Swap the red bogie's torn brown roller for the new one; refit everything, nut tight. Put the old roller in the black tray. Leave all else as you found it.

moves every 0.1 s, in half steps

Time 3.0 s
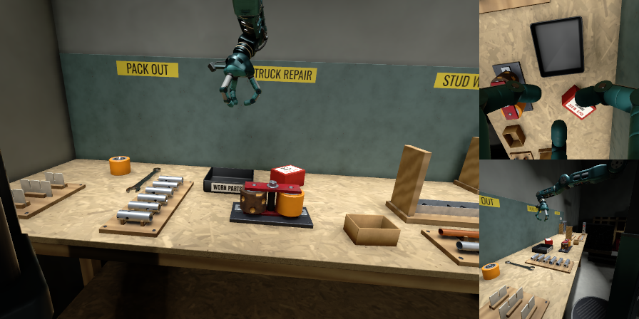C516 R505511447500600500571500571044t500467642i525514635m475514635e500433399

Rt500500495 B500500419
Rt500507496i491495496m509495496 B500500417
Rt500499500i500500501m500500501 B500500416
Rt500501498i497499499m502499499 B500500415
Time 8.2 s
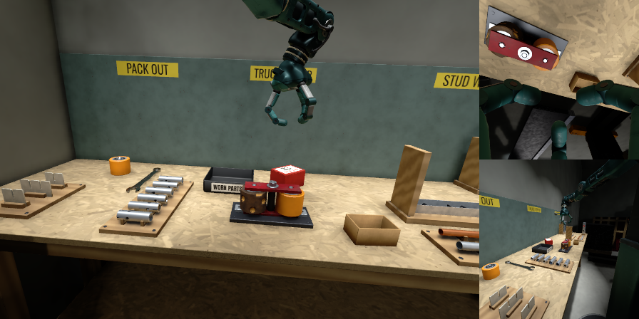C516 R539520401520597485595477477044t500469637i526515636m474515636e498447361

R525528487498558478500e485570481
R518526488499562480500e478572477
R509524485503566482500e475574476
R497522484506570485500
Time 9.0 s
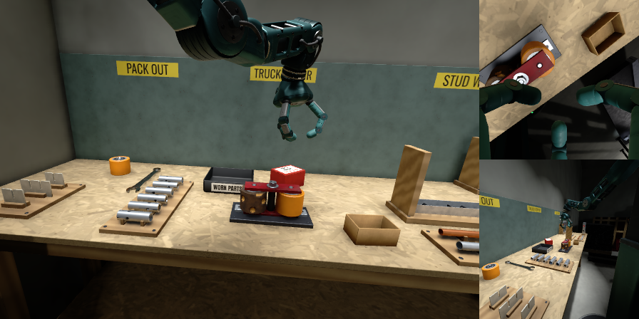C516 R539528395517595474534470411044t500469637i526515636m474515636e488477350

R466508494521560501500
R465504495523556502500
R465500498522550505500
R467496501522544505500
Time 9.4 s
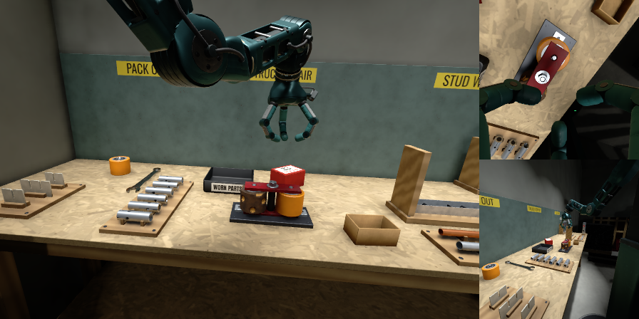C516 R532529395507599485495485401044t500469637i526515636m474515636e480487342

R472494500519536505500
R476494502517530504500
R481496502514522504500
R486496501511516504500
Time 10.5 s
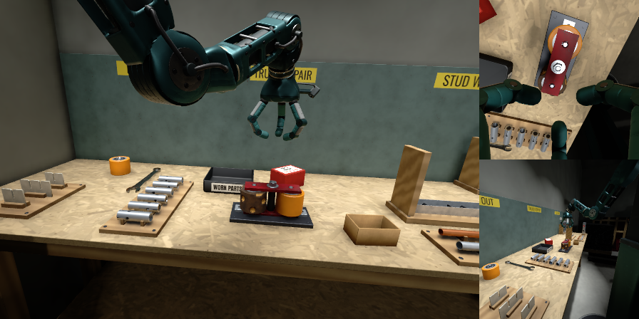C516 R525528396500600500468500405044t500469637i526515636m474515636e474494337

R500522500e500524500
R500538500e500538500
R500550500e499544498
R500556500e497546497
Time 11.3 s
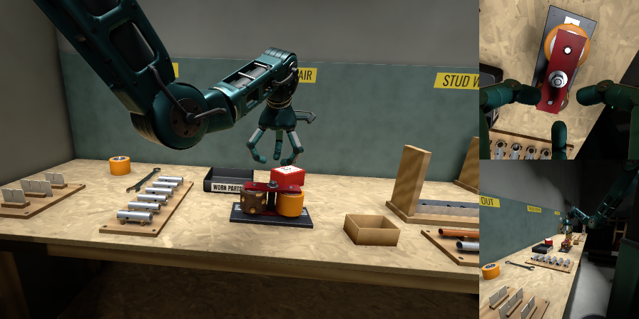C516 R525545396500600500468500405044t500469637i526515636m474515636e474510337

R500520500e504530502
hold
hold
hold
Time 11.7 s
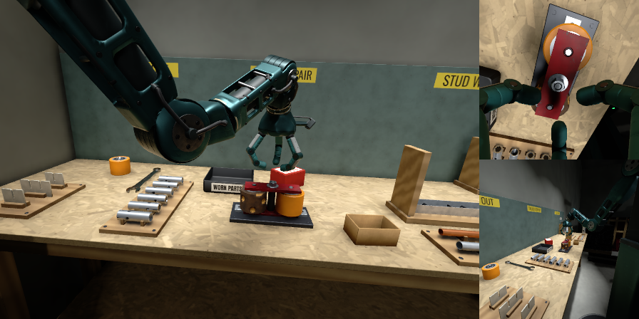C516 R525548396500600500468500405044t500469637i526515636m474515636e475514337

hold
R500502500
R500512500500508500500
R500522500500520500500
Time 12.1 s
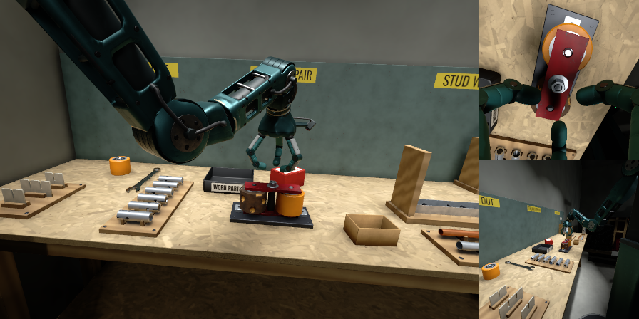C516 R525549396500600500465500406044t500469637i526515636m474515636e474514337

R499532498500528500500
R499536498500530500500
R499536498500524500500
R500532500502516499500
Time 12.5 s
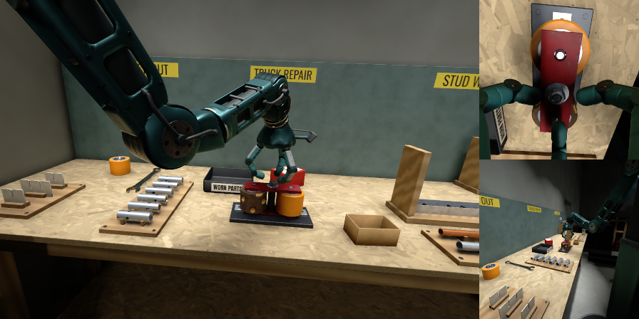C516 R525556395500600500448500415044t500469637i526515636m474515636e471516336

R500528500
R500526500500502500500
R500524500
R500522500
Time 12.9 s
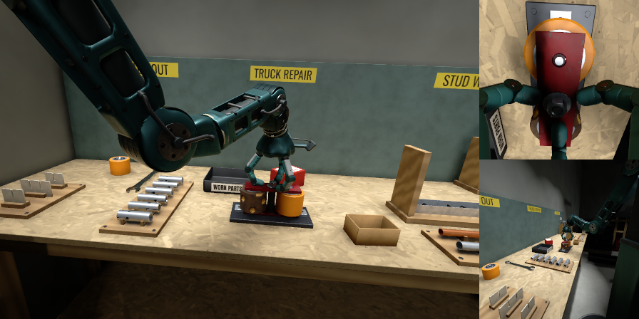C516 R525561396500600500446500416043t500470636i526515636m474515636e470517335

R499516498
R499514498
hold
Ri501501502m499500502
R499512498t500503501i499499502m501499502
R500500500t500505501i497498501m503498501
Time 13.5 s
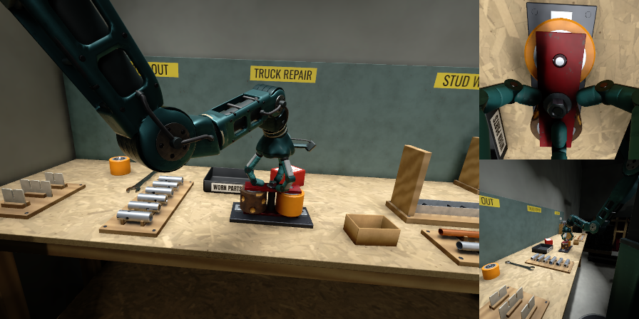C516 R525561396500600501446501416042t500471636i525515635m474515635e470517335

R502488499
R503488500t500504500i496498500m504498500
Rt500503500i496498500m504498500
Rt500503500i496498500m504498500
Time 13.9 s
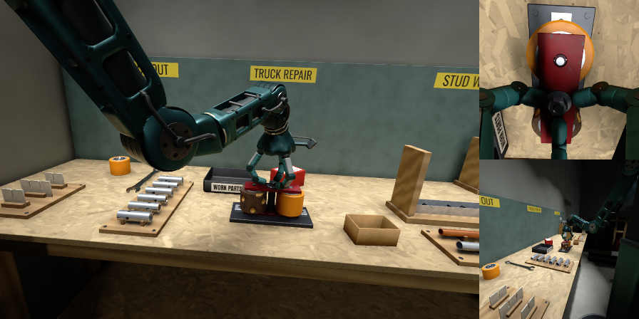C516 R525560396500600500446500416033t500476637i522513636m478513636e470517335

R499500498t500503500i496498500m504498500
R500502500t500503500i496498500m504498500
Rt500503500i496498500m504498500
Rt500504500i496498500m504498500
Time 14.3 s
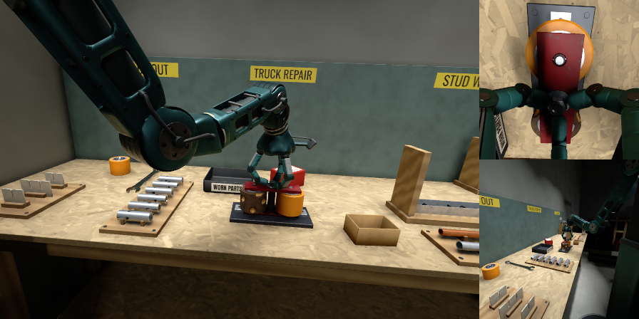C516 R525560396500600500446500416022t500480637i517510636m483510636e470517335

Rt500504500i496498500m504498500
Rt500504500i496498500m504498500
Rt500499499i496498500m504498500
Rt500503497i496497497m505497497
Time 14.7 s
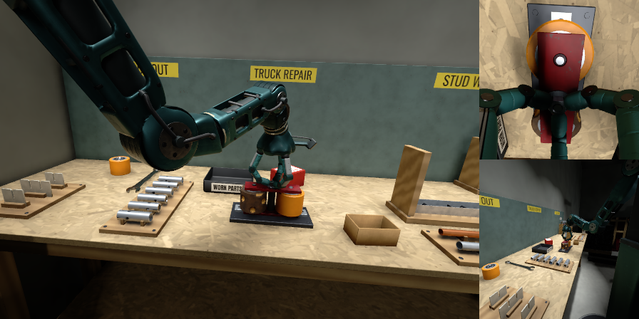C516 R525560396500600500446500416016t500482637i513507637m486508637e470517335

R500500500500496500500t500512492i486492488m514492488
R500500500500478500500t500519486i478487478m522487478
R500500500500456500500t500520484i476486475m524486475
R500498500500432500500t500520485i476486476
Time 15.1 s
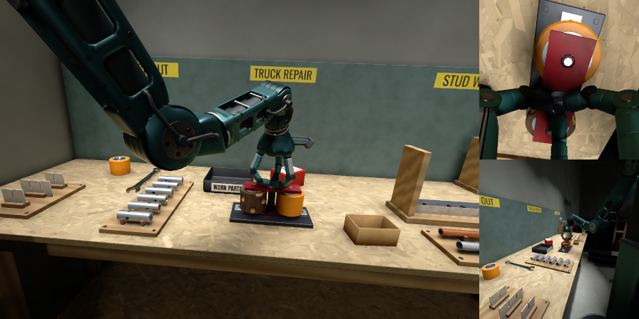C516 R525560396500600500466500406013t500484636i512507636m487507636e472516335

R499498498500416500500m524486476
R499498498501410502500
R499498498501410502500
R499498498500408500500
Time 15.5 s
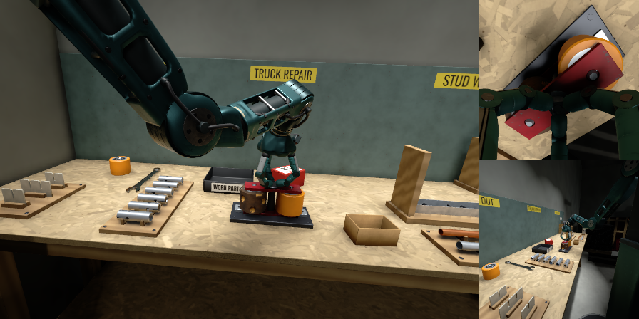C516 R525560396500600500530500405013t500484636i512507636m487507636e479512337

R499500498500408500500
R497500500500410500500
R497498500500412500500
R496498498500424500500
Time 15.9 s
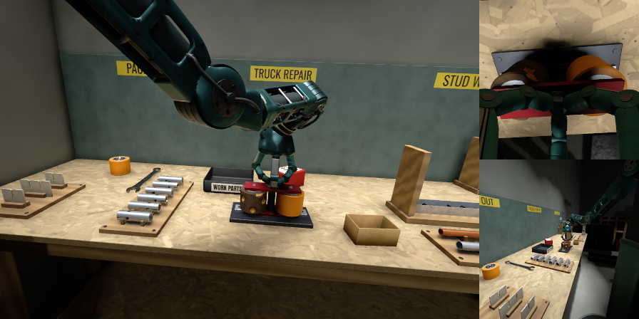C516 R526560396500600500582500442013t500484636i512507636m487507636e488502343

R496498498500440500500
R496498498498466501500
R496498498498488501500
hold
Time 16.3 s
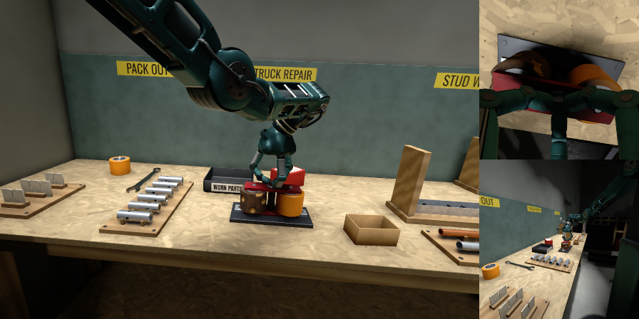C516 R526560396499600500592501461013t500484636i512507636m487507636e491496347

hold
R496500498t500510493i486492489m514492489
Rt500500499i499500500m501500500
Rt500499500i501500500m499500500
R497502497t500498500i501501500m499501500
Rt500498500i501501500m498501500
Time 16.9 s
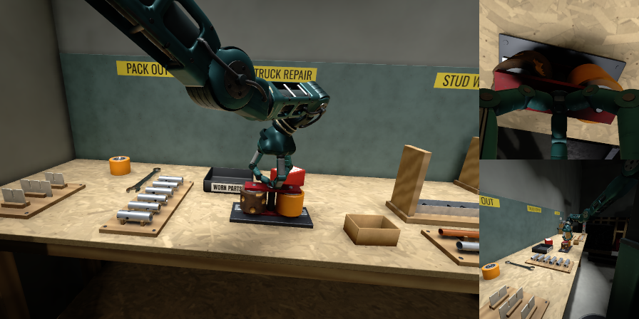C516 R525560396499600500592501461017t500482636i515508637m486508636e491496347

R497502497t500497500i501501500m498501500
R492502494499504498500t500495500i506503499m494503500
R485500491500506500500i506503499
R480500498500506500500i505503499
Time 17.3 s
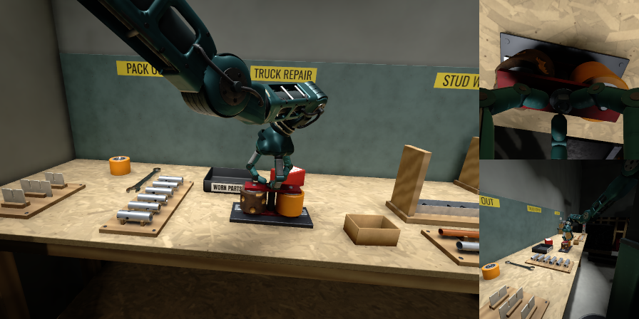C516 R524560395500600500591500459028t500477636i521512637m482511636e489499345

R481500508500508500500
R492500519500508500500
R506500523500508500500i497498499
R517498514502506499500i497498499
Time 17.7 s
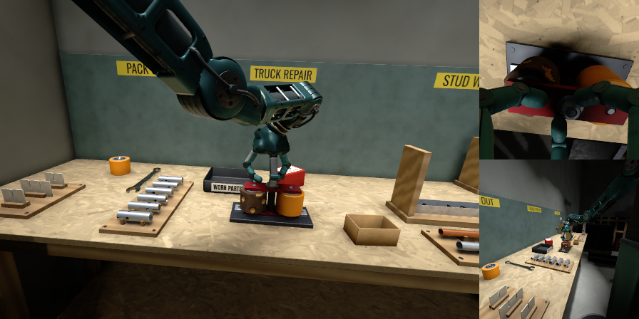C516 R522560397499600500589501454032t500477636i523514636m480511636e489499347

R523500502502506499500i497498500
R527500501502508499500
R528498503500508500500
R525498495499508498500
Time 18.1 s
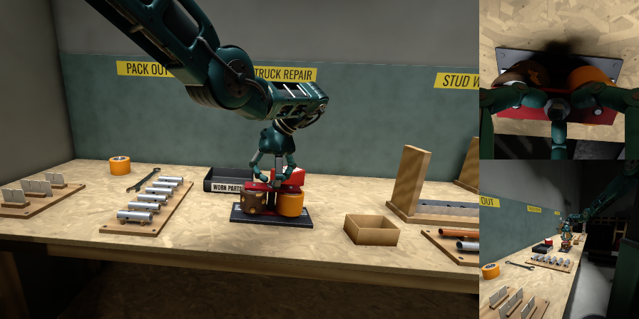C516 R526560398499600500587501450031t500477636i520512636m478512637e492494347

R517500483499506498500m502499499
R501502479500506500500
R488500479500506500500
R483500473500508500500
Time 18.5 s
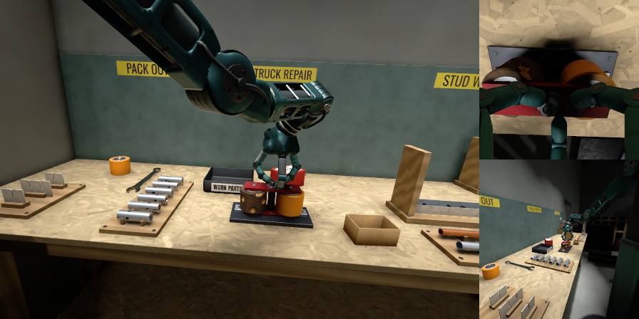C516 R528560396500600500584500445031t500475637i520512636m480512636e491498345

R488500473500508500500t500503499
R485500481500506500500
R478500495500506500500
R480500511498508501500
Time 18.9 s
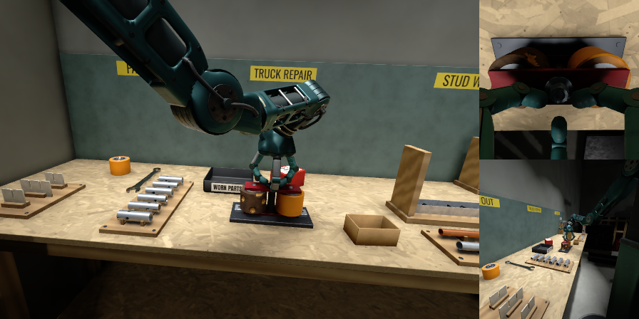C516 R525560392500600501581500441029t500477636i520512636m480512636e486505341

R492500522498506501500t500499500
R505500522500504500500
R511500514
hold
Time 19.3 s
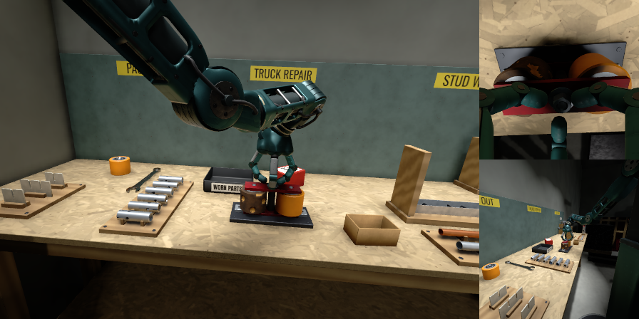C516 R525560395500600500578500438030t500477636i520512636m480512636e487502343

R504498502
hold
R500500500
hold
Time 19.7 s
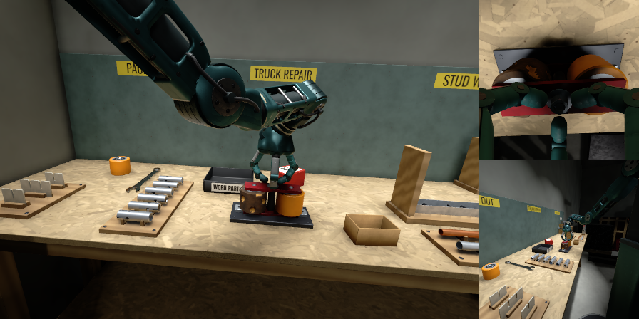C516 R525560396500600500578500438030t500476636i520512636m480512636e488502343

R490500503500502500500
R479498507500506500500
R472500507500508500500
R476500509500508500500
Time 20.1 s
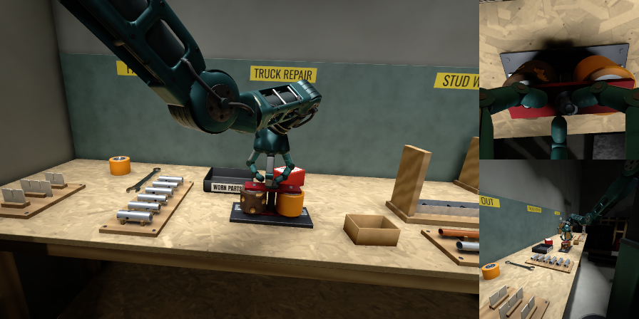C516 R522560397500600500576500435031t500476636i522513637m480512636e485504343

R497500518500508500500
R515500524500508500500i496498498
R522498511500508500500
R520500489501508502500i499500500
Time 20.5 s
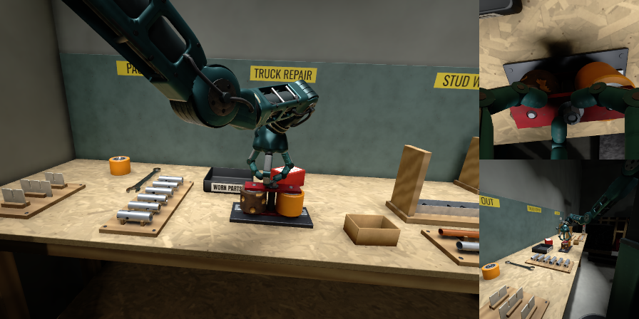C516 R523560400500600500572500431030t500476636i520512636m480512636e486502345

R526500484500508500500
R532500489502508499500
R531500500502508499500
R528500506500508500500
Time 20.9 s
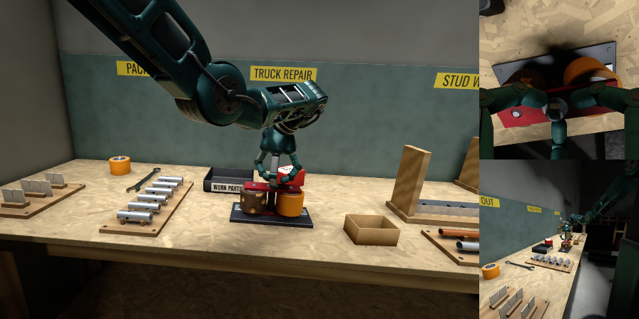C516 R528560398500600500568500427031t500476636i520512636m478513637e489501344

R521498491500508500500
R510498471500508500500
R494500474500508500500
R481500490500508500500
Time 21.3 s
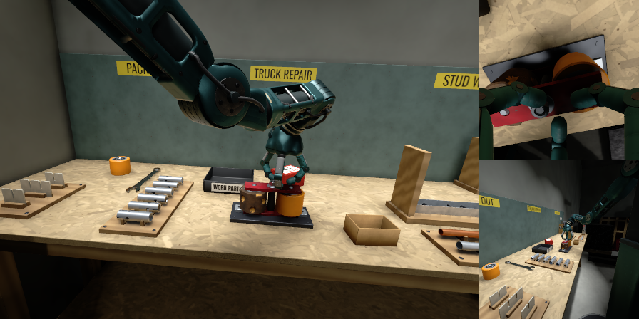C516 R531559395500600501564500423030t500475637i520511636m480512636e489502341

R471502490498506501500
R471502480498506501500t500503499
R480502472500508500500
R487502472500508500500
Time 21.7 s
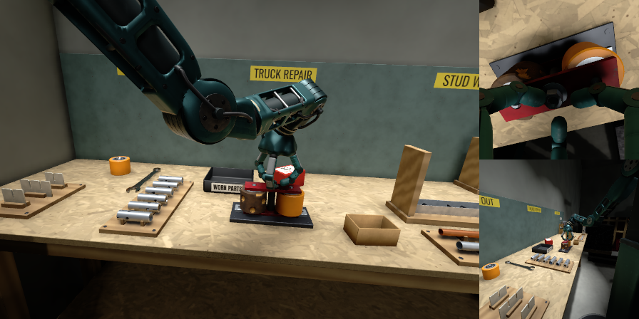C516 R525559393500600501559501419031t500474637i520511636m480512636e484508338

R481502487500508500500t500504499
R474500506500508500500
R485500520498508501500
R503500523498508501500t500499500
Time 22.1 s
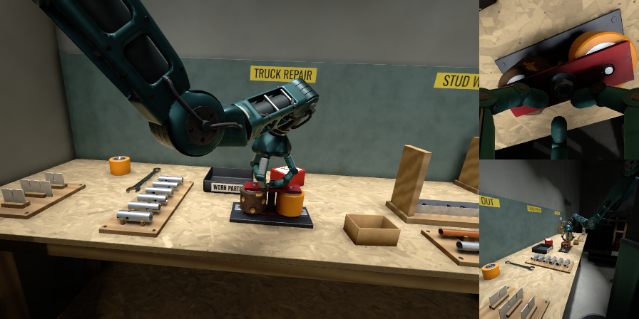C516 R522560392500600500554500416028t500478636i520511636m480512636e480511337

R509498526500506500500
R501500530502506499500
R490500529500508500500
R483500524500508500500
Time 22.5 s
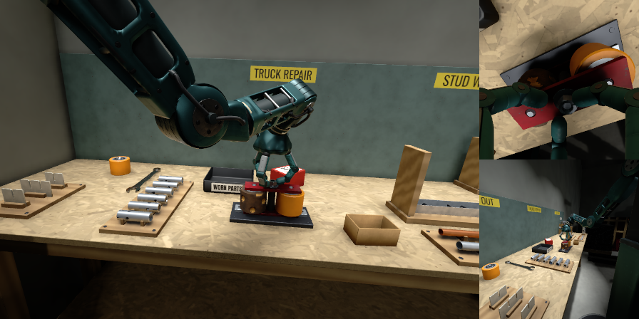C516 R523559397500600500550500413031t500477636i522512637m480512636e481509340

R501500523500506500500
R522500518500506500500
R525498502500508500500i498499499
R514500483500508500500
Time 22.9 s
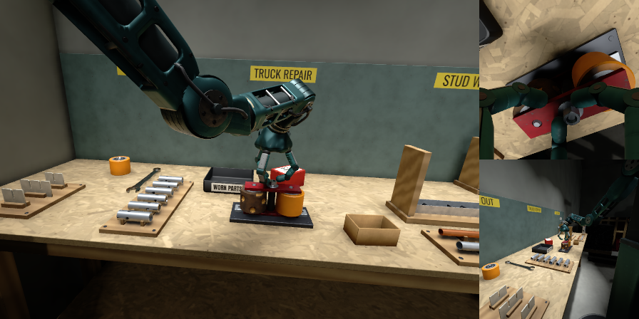C516 R524559401500600500545500411030t500477636i520512637m479512636e483506342

R518500475502508499500
R526500478502508499500
R530500489500508500500
R527500496500508500500
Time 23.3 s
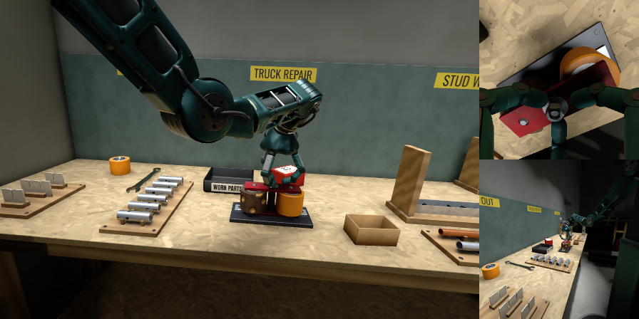C516 R528559397500600500539500408031t500477636i520511636m478513637e484507340

R516500484500508500500
R500500472500508500500
R485500479500508500500
R476500496500508500500
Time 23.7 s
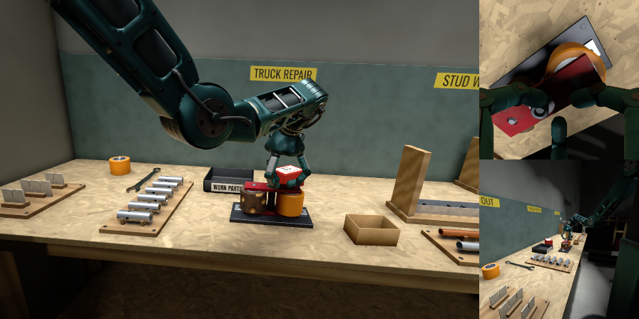C516 R530559394500600501533501406030t500476637i520511636m480512636e483509337

R470502499498506501500
R467502491498506501500
R472500482500506500500t500503499
R477500478500508500500
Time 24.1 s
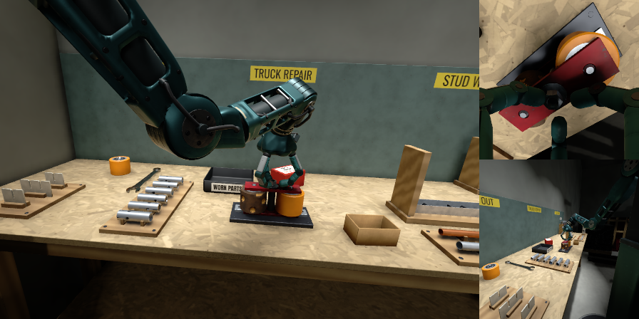C516 R525559393500600500528500404031t500474637i520511636m480512636e479513335

R478502495500508500500t500504498
R479502515498508501500t500504498
R492500522498508501500
R511500520500508500500t500499500
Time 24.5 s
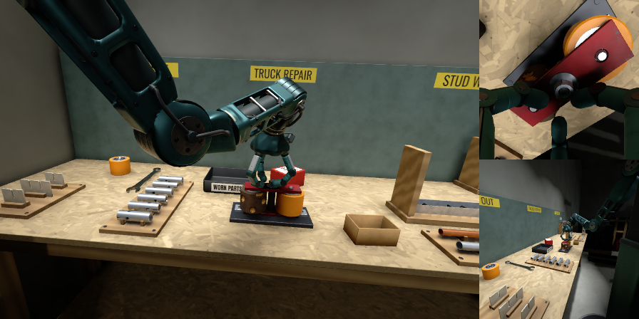C516 R521559394500600500522500402028t500478636i520511636m480512636e476514335

R516500523502506499500
R510498528500506500500t500499501
R501498530500508500500
R494500528500508500500
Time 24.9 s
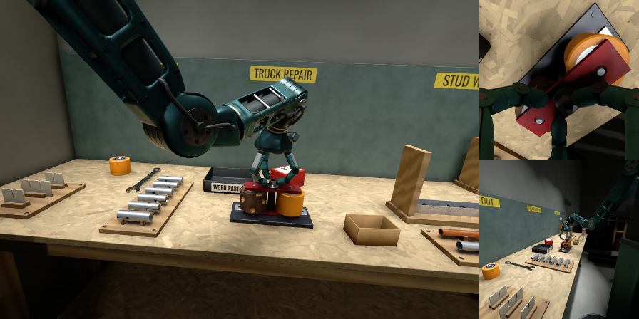C516 R523559398500600500516500401031t500477636i522513637m480512636e478512338

R508500519500508500500
R526500510500506500500
R525498492500508500500
R509498480502508499500
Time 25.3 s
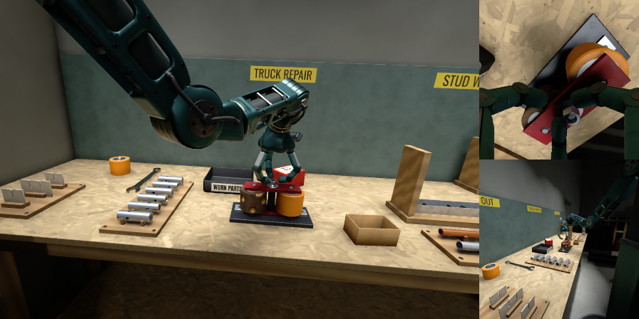C516 R526559401499600500511500401030t500477637i520512636m479512637e480510340

R510500471502508499500
R518500472500508500500
R525500480500508500500
R525500487500508500500
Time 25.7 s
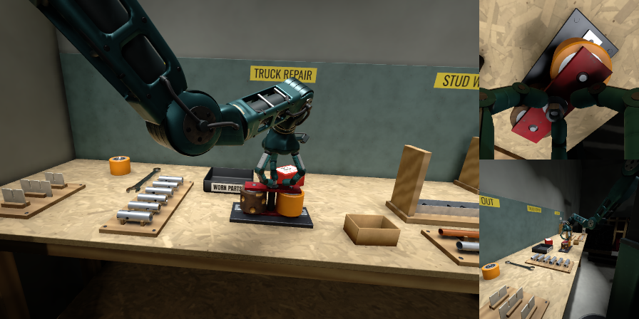C516 R529559396500600500505500400031t500477637i520511636m478513637e480511337

R509500480500508500500m503498499
R490500472500508500500
R479502484499506498500
R478500505500506500500m499500500
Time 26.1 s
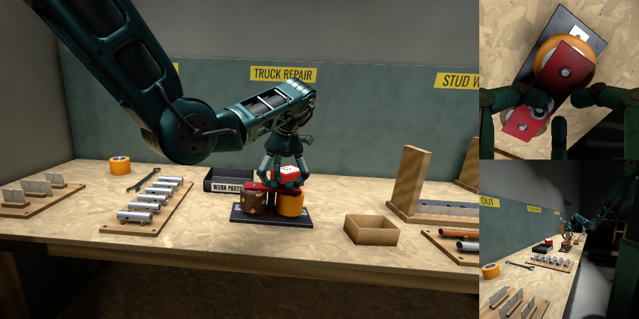C516 R529559392500600500500500400029t500477637i520511636m481511636e477514334

R478500521
R478502523498502501500t500501499
R487500516t500501499
hold
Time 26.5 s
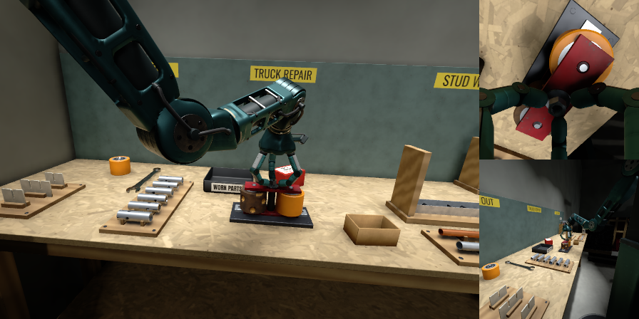C516 R525559396500600500497500400030t500477637i520511636m480512636e476514336

hold
hold
hold
R492500491
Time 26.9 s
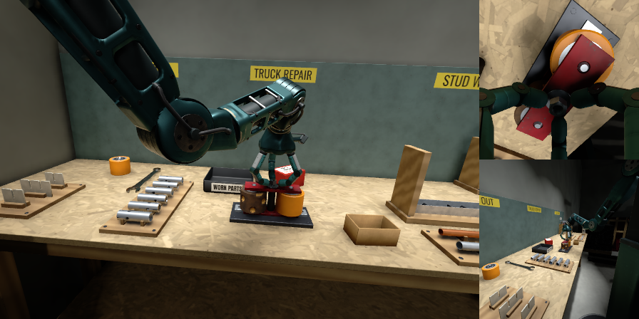C516 R525559396500600500497500400030t500477636i520511636m480512636e476514336

R486500480500502500500
R482500476500504500500
R482500481500504500500
R480502501500504500500
